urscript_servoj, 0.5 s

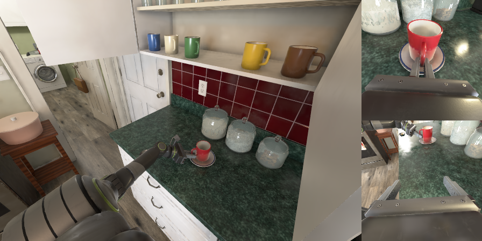R joints 15 16 100 76 -87 -60, 502 -118 135, 16 88 -45, 98 -18 0, 110. L joints 12 39 67 96 -44 -70, 611 426 40, 77 -45 -45, -50 -86 0, 10. Torso joints 861. Camera 121 62 678, 61 57 -55, 68 -73 0
servoj([0.2616, 0.2842, 1.7523, 1.3314, -1.5150, -1.0550]) # right
rq_move(0) # right
servoj([0.2062, 0.6746, 1.1754, 1.6756, -0.7718, -1.2303]) # left
rq_move(232) # left
set_torso([0.861])

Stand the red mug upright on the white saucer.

servoj([0.2634, 0.2834, 1.7488, 1.3305, -1.5151, -1.0561]) # right
servoj([0.2121, 0.6596, 1.1420, 1.6982, -0.7704, -1.2763]) # left
rq_move(254) # left
